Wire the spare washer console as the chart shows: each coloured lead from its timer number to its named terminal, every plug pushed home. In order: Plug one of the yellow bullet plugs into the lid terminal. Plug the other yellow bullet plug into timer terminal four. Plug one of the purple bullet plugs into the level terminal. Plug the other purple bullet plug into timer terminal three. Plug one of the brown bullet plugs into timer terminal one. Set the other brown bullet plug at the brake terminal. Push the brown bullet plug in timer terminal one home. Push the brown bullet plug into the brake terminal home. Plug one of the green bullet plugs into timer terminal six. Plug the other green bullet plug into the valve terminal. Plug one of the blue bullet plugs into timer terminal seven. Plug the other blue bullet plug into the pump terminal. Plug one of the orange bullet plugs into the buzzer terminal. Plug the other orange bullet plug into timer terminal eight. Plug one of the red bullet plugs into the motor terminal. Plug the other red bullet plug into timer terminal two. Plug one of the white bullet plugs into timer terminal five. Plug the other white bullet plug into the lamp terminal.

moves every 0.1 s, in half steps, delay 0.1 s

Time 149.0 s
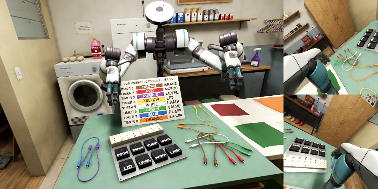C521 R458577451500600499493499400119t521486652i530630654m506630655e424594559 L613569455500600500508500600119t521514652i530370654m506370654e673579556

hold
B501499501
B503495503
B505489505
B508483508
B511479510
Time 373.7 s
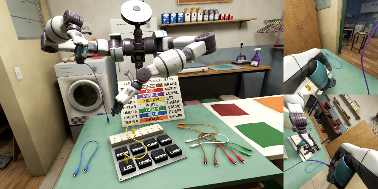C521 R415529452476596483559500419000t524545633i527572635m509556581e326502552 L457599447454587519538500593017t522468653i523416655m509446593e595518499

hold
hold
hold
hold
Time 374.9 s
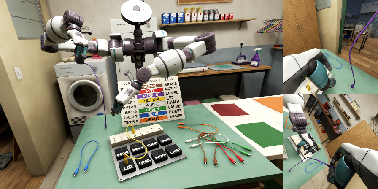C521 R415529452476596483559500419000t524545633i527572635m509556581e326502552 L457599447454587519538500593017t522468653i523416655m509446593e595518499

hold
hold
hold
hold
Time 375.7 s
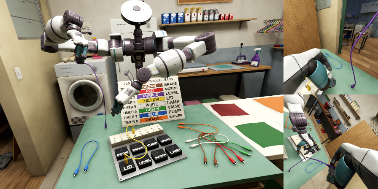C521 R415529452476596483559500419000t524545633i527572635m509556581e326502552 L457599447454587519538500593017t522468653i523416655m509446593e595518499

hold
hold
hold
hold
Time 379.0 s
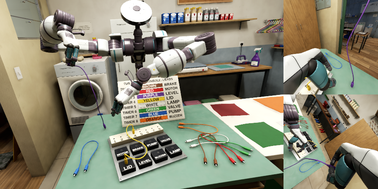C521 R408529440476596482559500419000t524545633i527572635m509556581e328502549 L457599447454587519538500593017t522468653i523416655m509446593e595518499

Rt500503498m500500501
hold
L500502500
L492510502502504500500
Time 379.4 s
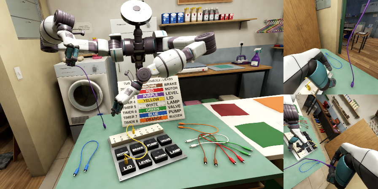C521 R408529440476596482559500419000t524545633i527572635m509556582e328502549 L457599447454587519538500593017t522468653i523416655m509446593e595518499

L482524505506510500500
L464548508512516501500
L449570513516522499500
L437582519518524499500
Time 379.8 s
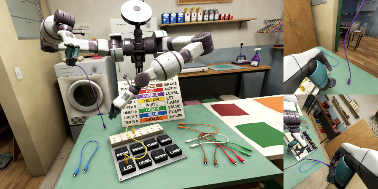C521 R409529440476596482559500419000t524545633i527572635m509556582e328502549 L451607449456585529546494589017t522468653i523416655m509446593e590518496

L433580520516522499500
L441568525512516501500e443568485
L455546526506510500500
L467526520
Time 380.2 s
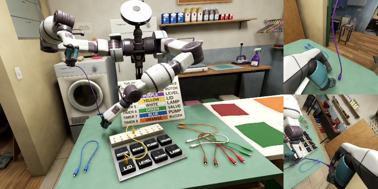C521 R408529440476596483559500419000t524545633i527572635m509556582e328502549 L437623455462581545559484579017t522468653i523416655m509446593e572532491

L477516517
L485510511
L492508506500500500500
L496504502
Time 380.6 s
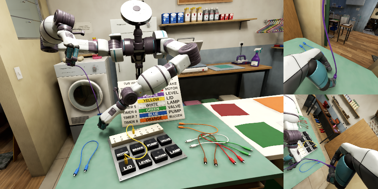C521 R408529440476596482559500419000t524545633i527572635m509556582e328502549 L433626458462581545559484579017t522468653i523416655m509446593e569533490

hold
hold
hold
hold
hold
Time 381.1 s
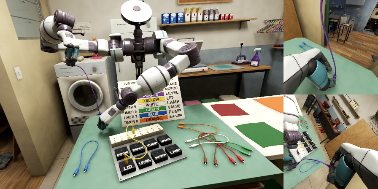C521 R408529440476596482559500419000t524545633i527572635m509556582e328502549 L433626458462581545559484579017t522468653i523416655m509446593e569533490

hold
L498502500
hold
hold
hold
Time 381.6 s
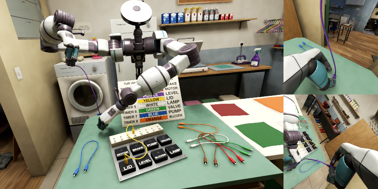C521 R408529440476596483559500419000t524545633i527572635m509556582e328502549 L433626458462581545559484579017t522468653i523416655m509446593e569533490

L493500510498500504500
L487500517496500506500
L491500514
L496498504498500502500
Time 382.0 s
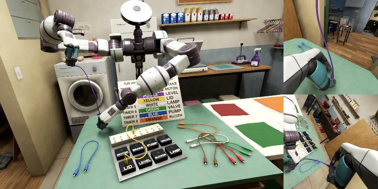C521 R408529440476596483559500419000t524545633i527572635m509556582e328502549 L431626460460581543560487579017t522468653i523416655m509446593e569533490

hold
hold
hold
hold
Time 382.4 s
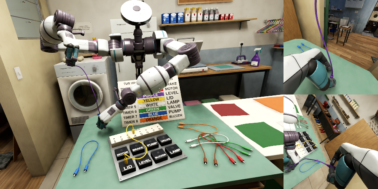C521 R408529440476596483559500419000t524545633i527572635m509556582e328502549 L431626460460581543560488579017t522468653i523416655m509446593e568532490

hold
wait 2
L502504504493500516500t500497500i501505500e531544514
L502506504486500529500t500494500i501507500e553574525
L506508504491500522500
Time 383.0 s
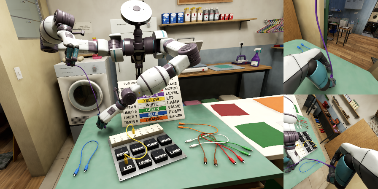C521 R408529440476596482559500419000t524545633i527572635m509556582e328502549 L431626461456580541560492579016t522467653i523417655m509446593e571535491

L502498500495500510500t499495500i500507500
Lt499496500i500506500
Lt500496500i501507500
Lt500496500i501507500
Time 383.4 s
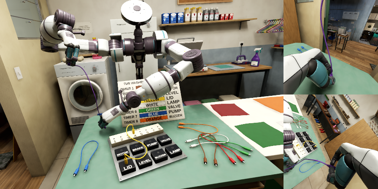C521 R408529440476596482559500419000t524545633i527572635m509556582e328502549 L431626461448577537561502579004t521460653i524427655m509446593e576542493

Lt500495500i501507500
Lt501496499i501505498
Lt501490496i502511495m500500497
Lt502479493i503521492m500501496
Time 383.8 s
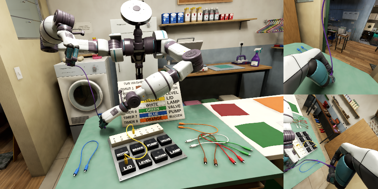C521 R408529440476596482559500419000t524545633i527572635m509556582e328502549 L431626461448577537561502579001t521459654i524430656m509446593e576542493

Lt502478493i503522492
Lt502478494m500500496
Lt502477493i504523491m500500496
Lm500500496
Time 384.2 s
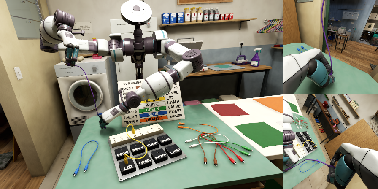C521 R408529440476596482559500419000t524545633i527572635m509556582e328502549 L431626461448577537561502580000t521458653i524432655m509446588e576542493

Lt503477492m500500496
Lm500500496
hold
Lm500499497
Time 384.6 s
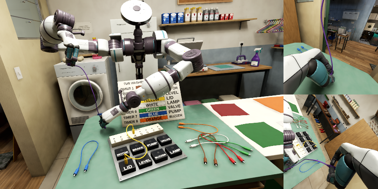C521 R408529440476596482559500419000t524545633i527572635m509556582e328502549 L431626461448577537561502580000t521458654i527433655m509446583e576542493

hold
Lm500499498
Lt502483495i501515494m500500502
Lt501495498i499501498m500500507
Lt500503499i497491499m500500507
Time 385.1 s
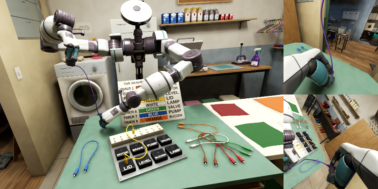C521 R408529440476596482559500419000t524545633i527572635m509556582e328502549 L431626461448577537561502580000t521458653i526432655m509445583e576542493

Lt501504500i498490500m500500508
Lt500505500i498491499m500500507
Lt500503500i499495500m500500503
Lt500501500i500499500m500500502
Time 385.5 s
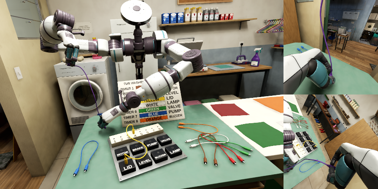C521 R408529440476596483559500419000t524545633i527572635m509556582e328502549 L431626461448577537561502579008t521462653i523422654m509445591e576542493

Lm500500501
Lt500499500i500501500
L500502500i500501500
L500506500
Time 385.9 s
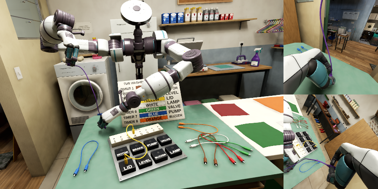C521 R408529440476596482559500419000t524545633i527572635m509556582e328502549 L431626461448577537561502579008t521462653i523421655m509445592e576542493

L500508500
L500506500
hold
hold
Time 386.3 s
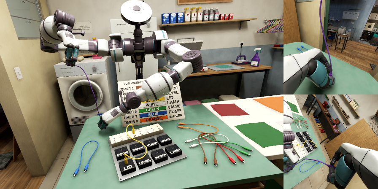C521 R408529440476596483559500419000t524545633i527572635m509556582e328502549 L431628461448577537561502579008t521462653i523422655m509445592e575543493

hold
Lt500499500i500502500
Lt500496500i500504500
Li500504500
Lt500496500i501505500
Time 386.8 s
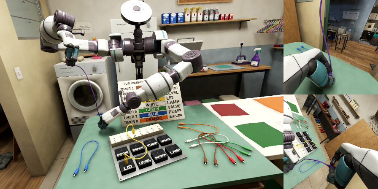C521 R408529440476596482559500419000t524545633i527572635m509556582e328502549 L431628461448577537561502580006t521460653i524424655m509445592e575543493

Lt500496500i501505500
Lt500499500i500503500
Lt500497499i500504499
Lt501492497i501508497m500501496
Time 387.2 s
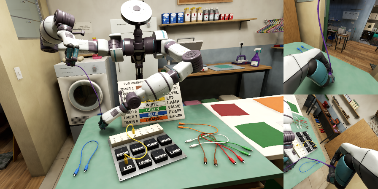C521 R408529440476596482559500419000t524545633i527572635m509556582e328502549 L431628461448577537561502580000t521457653i524428655m509445592e575543493

Li501507497
Lt500493498i501506498m500500496
Lt499506502i499494502m500500499
Lt499503502i499497502m500500505
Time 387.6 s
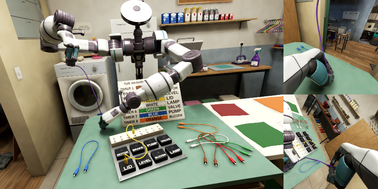C521 R408529440476596483559500419000t524545633i527572635m509556582e328502549 L431628461448577537561502580000t522451651i525434653m509446588e575543493

Lt500500502i500500502
Lt500497501i500503501
Lt500495500i501505500
Lt500496499i501506498
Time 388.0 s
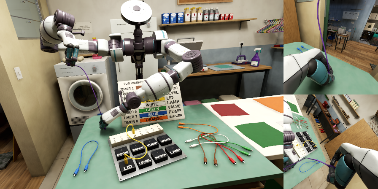C521 R408529440476596483559500419000t524545633i527572635m509556582e328502549 L431628461448577537561502580000t521453653i524432656m509446593e575543493

Lt501489496i502513495m500500497
Lt502482493i503519492m500501496
Lt502479492i504521492m500501496
Lm500500496
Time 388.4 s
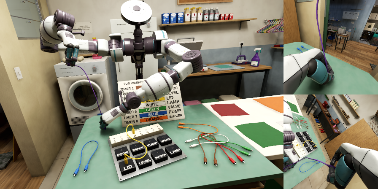C521 R408529440476596483559500419000t524545633i527572635m509556582e328502549 L431628461448577537561502580000t521450653i525436655m509446591e575543493

Lm500500496
Lm500500496
Lm500500496
Lm500500496
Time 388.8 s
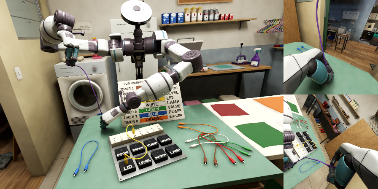C521 R408529440476596482559500419000t524545633i527572635m509556582e328502549 L431628461448577537561502580000t521450653i525437655m509447586e575543493

Lm500500496
hold
Lm500499498
Lt502488495i502512495m500499501
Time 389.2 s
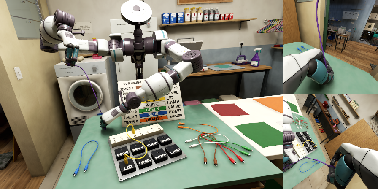C521 R408529440476596483559500419000t524545633i527572635m509556582e328502549 L431628461448577537561502580000t521450653i525437655m509446581e575543493

Lt501504499i499494499m500500507
Lt501517501i498482501
Lt500518501i497480501m500500508
Lt500513501i498485501m500500503
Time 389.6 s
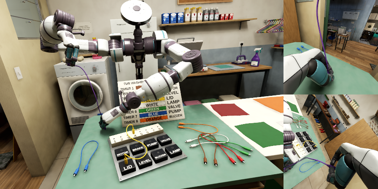C521 R408529440476596483559500419000t524545633i527572635m509556582e328502549 L431628461448577537561502580000t521455652i524431654m509446586e575543493

Lt500505500m500500503
Li500498499m500500503
hold
hold
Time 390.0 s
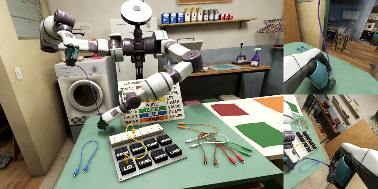C521 R408529440476596483559500419000t524545633i527572635m509556582e328502549 L431628461448577537561502580017t521468653i523416655m509446592e575543493

hold
hold
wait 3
L504500498
L508498494
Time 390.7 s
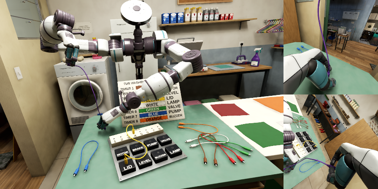C521 R408529440476596483559500419000t524545633i527572635m509556582e328502549 L431628461448577537561502580017t521468653i523416654m509446592e575543493

L510498493
L508498492
L508500492
L508498492
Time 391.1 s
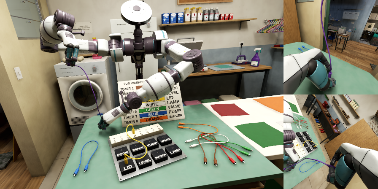C521 R408529440476596482559500419000t524545633i527572635m509556582e328502549 L433627460448577537561502579017t521468653i523416654m509446592e577543494

L506500496
hold
hold
hold
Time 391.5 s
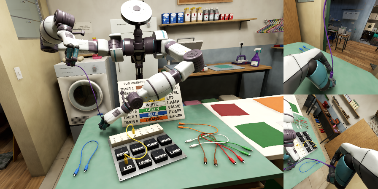C521 R408529440476596483559500419000t524545633i527572635m509556582e328502549 L434627459448577537561502580017t521468653i523416654m509446592e577543494

L492500498505500484500t500496500i500502500
L486502495507500472500t500494500i500503500e449450477
L488500493505500480500i500503500
Lt500495500i500504500
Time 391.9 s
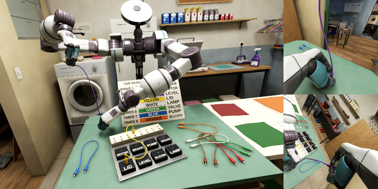C521 R408529440476596482559500419000t524545633i527572635m509556582e328502549 L432628458458581540560492579011t522463653i523418654m509446592e571537491

L502500500500500498500t500496500
L502496500t500496500i501504500
Lt500496500i501504500
Lt500496500
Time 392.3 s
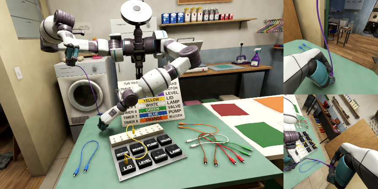C521 R409529440476596482559500419000t524545633i527572635m509556582e328502549 L433628458459582540560491579004t522458653i524423655m509446592e571536491

Lt500496500i500504500
Lt500496500
Lt499500500i500501500
Lt500493497i501506498m500500499
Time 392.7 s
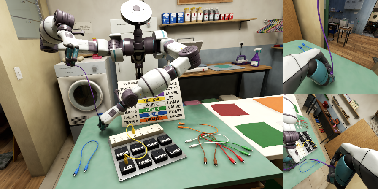C521 R408529440476596483559500419000t524545633i527572635m509556582e328502549 L432628458459582540560491579000t522456654i524425655m509446592e570536491

Lt501485495i502513496m500500496
Lt502479492i503519493
Lt503481493m500500496
Lm500500496
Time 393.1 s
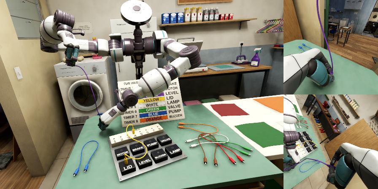C521 R408529440476596483559500419000t524545633i527572635m509556582e328502549 L432628458459582540560491579000t521453652i524426654m509446589e570536491

Lm500500496
Lt503488496i502513496m500500496
Lt502493498i501507498m500500496
Lm500500496
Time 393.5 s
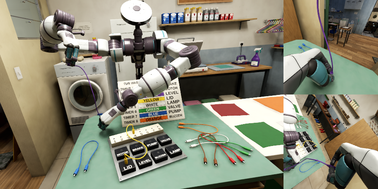C521 R408529440476596482559500419000t524545633i527572635m509556582e328502549 L433628458459582540560491579000t521454652i524426654m509446584e570536491

Lm500500496
Lt502492498m500499497
hold
Lt501496499i500503499m500499500
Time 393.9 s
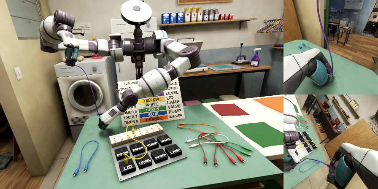C521 R408529440476596482559500419000t524545633i527572635m509556582e328502549 L432628458459582540560491579000t521454653i524426654m509445579e570536491

Lt500500499i500499500m500501502
Lt500501500
Lm500501501
Lt500501500i500499500
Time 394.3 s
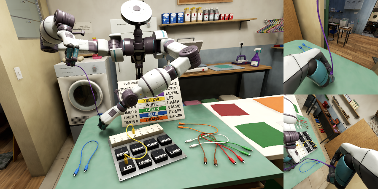C521 R408529440476596483559500419000t524545633i527572635m509556582e328502549 L432628458459582540560491579000t521456653i524425655m509446581e570536491

Lt500501500i500498500
Lt500504500i499496500
Li499497500
Lt501505500m500502504
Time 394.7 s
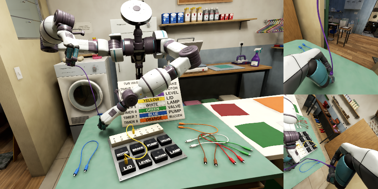C521 R408529440476596483559500419000t524545633i527572635m509556582e328502549 L433628458459582540560491579004t520458653i523422655m509446581e570536491

Li500501500m499500509
Li500501500
Lm500499505
Lm500500503
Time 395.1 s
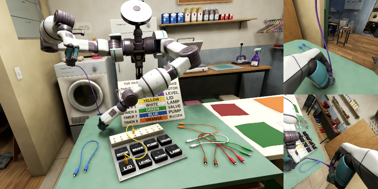C521 R408529440476596482559500419000t524545633i527572635m509556582e328502549 L432628458459582540560491579008t521462653i523421655m508446589e570536491

L498502502m500500503
hold
Lm500499502
hold
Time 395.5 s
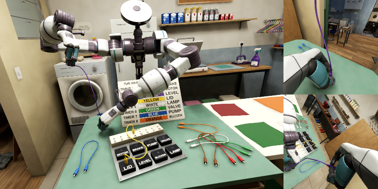C521 R408529440476596483559500419000t524545633i527572635m509556582e328502549 L432628458459582540560491579008t521462653i523422655m509446592e570536491

hold
L502500498t500499500i500501500
Lt500497500i500504500
L502500498
Lt500497500i501504500
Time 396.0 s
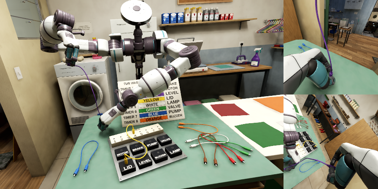C521 R408529440476596482559500419000t524545633i527572635m509556582e328502549 L432628458459582540560491579007t521461653i523423655m509446593e570536491

Lt500497500i501504500
Li501504500
Lt500497500i500504500
Lt500495499i500506498m500500499
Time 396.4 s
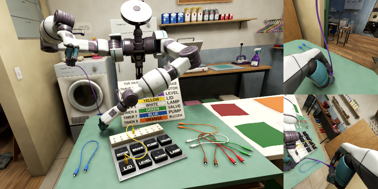C521 R408529440476596483559500419000t524545633i527572635m509556582e328502549 L433628458459582540560491579002t522458653i524427655m509446593e571537491

Lt501487496i502513495m500501496
Lt502481493i503518492
Lt502481493i503517493m500500496
Lt502481493i503518493m500500496
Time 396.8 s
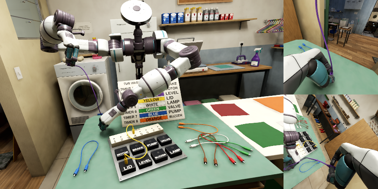C521 R408529440476596483559500419000t524545633i527572635m509556582e328502549 L433628458459582540560491579000t521457653i524429654m509446590e571537491

Lt502481494m500500496
Lm500500496
hold
Li503519493m500500496
